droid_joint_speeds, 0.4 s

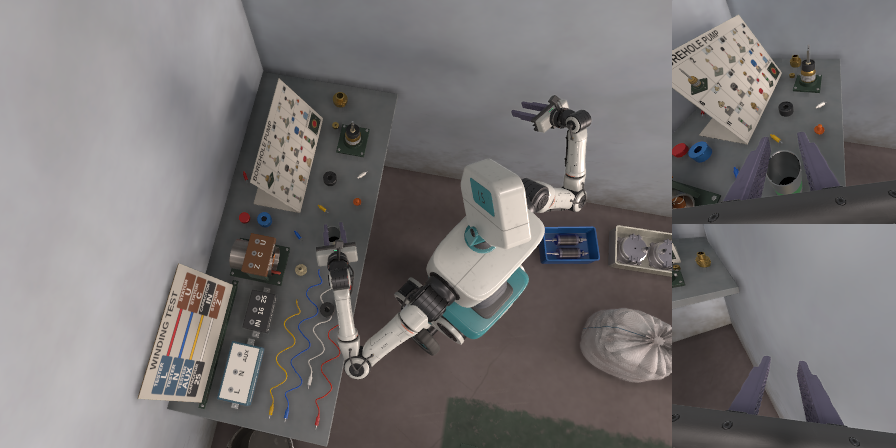R joints -28 36 83 128 -102 97 -14, 288 -556 166, 73 -6 -68, -8 -100 0, 41. L joints 6 60 15 133 -99 72 0, 455 250 191, 63 -49 -60, -61 -79 0, 42. Torso joints 298. Base. Camera 51 540 1912, 23 -17 -96, -71 -70 -4

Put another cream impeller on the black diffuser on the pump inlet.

[0.00, 0.00, -0.01, 0.00, 0.00, 0.00, 0.00, 0.68, -0.92, -0.58, 1.28, 0.23, 0.29, 0.46, -0.53, 0.67, 0.002, 0.000, 0.000, 0.000]
